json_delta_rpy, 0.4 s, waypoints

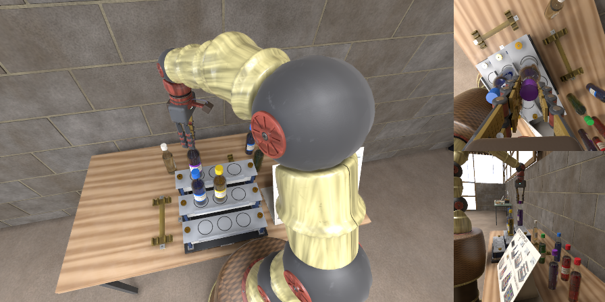R 535 21 1176, 0 0 -100, 72 -69 0, 27. Base. Camera 43 154 1716, 55 -32 -77, -50 -87 0

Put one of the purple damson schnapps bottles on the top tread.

{"arm": {"position": {"x": 0.5, "y": 0.9, "z": -10.6}, "rotation": {"roll": 0.0, "pitch": 0.1, "yaw": 0.0}, "grip": 0.12}, "base": {"forward": -0.2, "left": -0.7, "turn_left": 0.0}}
